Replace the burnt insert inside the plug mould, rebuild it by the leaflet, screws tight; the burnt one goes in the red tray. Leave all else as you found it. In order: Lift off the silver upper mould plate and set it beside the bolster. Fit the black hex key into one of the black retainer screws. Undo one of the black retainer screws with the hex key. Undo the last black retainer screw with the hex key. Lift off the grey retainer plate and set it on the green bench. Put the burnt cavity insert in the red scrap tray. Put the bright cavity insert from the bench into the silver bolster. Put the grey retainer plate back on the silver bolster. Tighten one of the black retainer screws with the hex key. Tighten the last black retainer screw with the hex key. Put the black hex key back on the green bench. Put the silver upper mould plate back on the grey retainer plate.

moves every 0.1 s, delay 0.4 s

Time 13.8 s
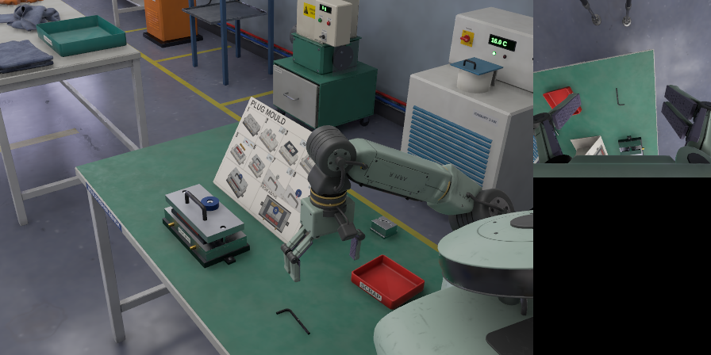C530 R525677475500600500408500461120e602660492

B503517488
B502515489
B502514490
B502513491
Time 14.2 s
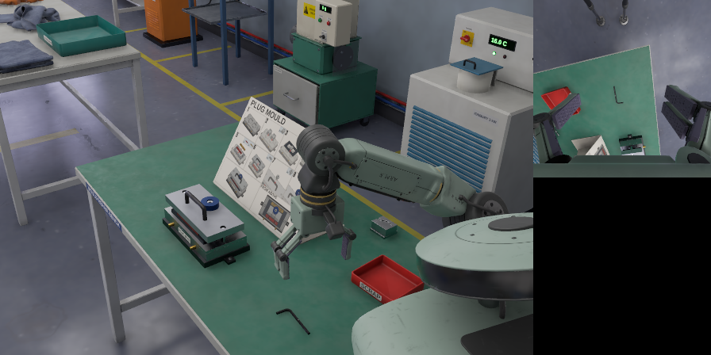C530 R521677476500600500407500464120e598660490

B502511492
B502509493
B501508494
B501507496
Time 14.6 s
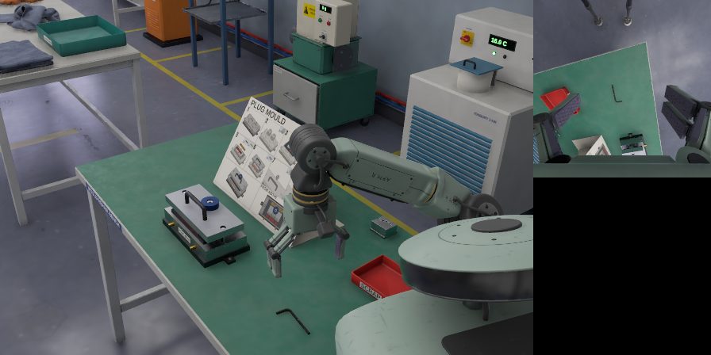C530 R518677477500600500405500467120e596660488

B501505497
B501503498
hold
hold
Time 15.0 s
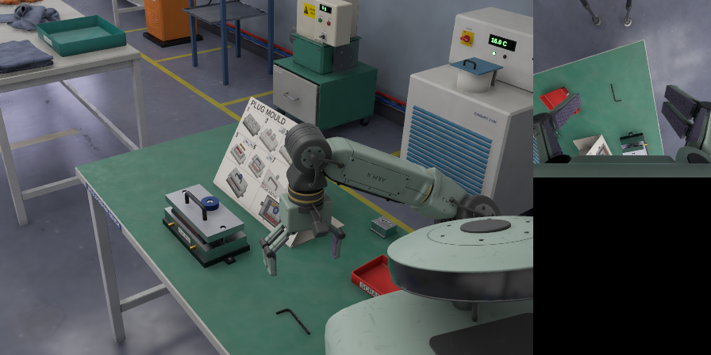C530 R516677477500600500405500469120e594660488

hold
hold
B500502500
B499506500
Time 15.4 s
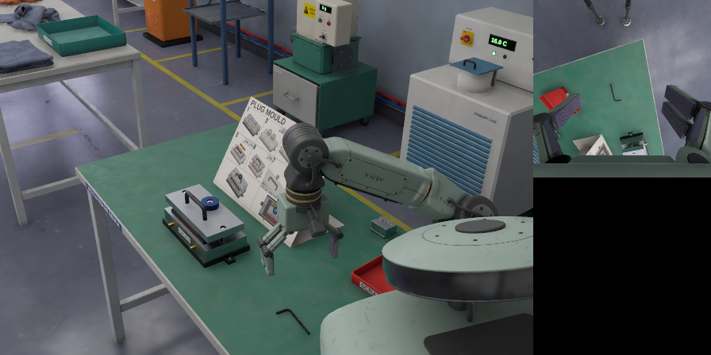C530 R516677478500600500405500470120e594660487

B498513500
B496520500
B495526500
B494530500
B494535500
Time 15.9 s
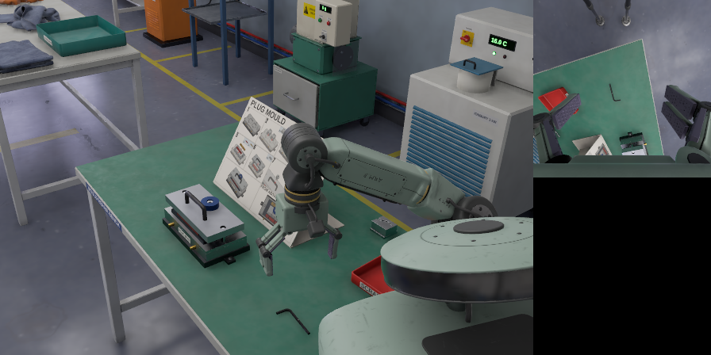C530 R514677477500600500405500470120e592660486

B493539499
B493542499
B492543500
B492543500
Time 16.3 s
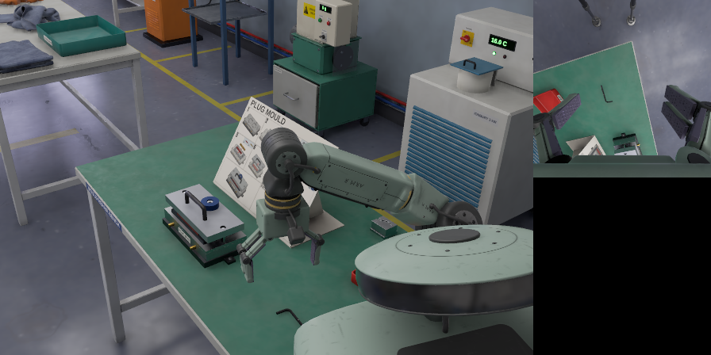C530 R503677471500600500405500470120e581660481

B492544500
B493542500
B493540500
B493537500
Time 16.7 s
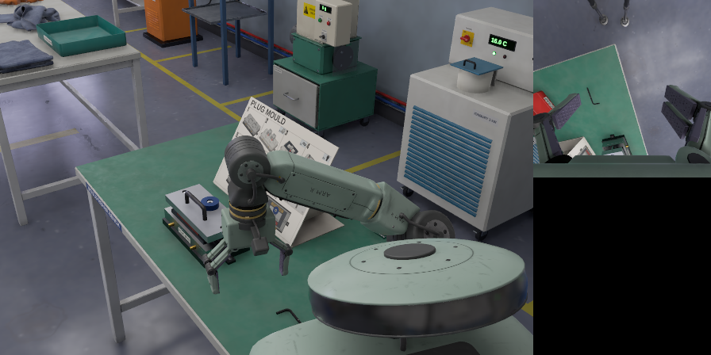C530 R487677463500600500405500470120e565660472

B494532500
B495527500
B496521499
B497515499
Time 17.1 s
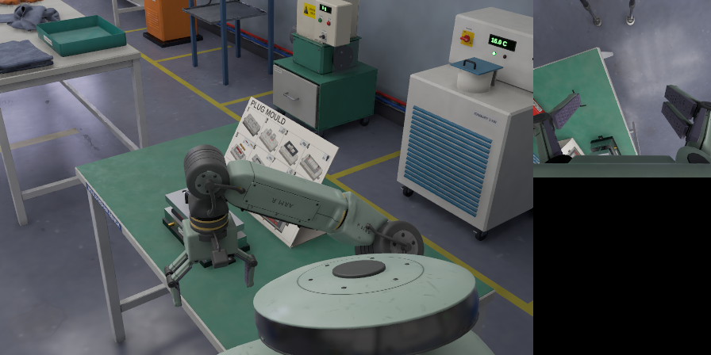C530 R472677455500600500405500470120e551660465

B499508500
B500503500
B501502499
B501504496
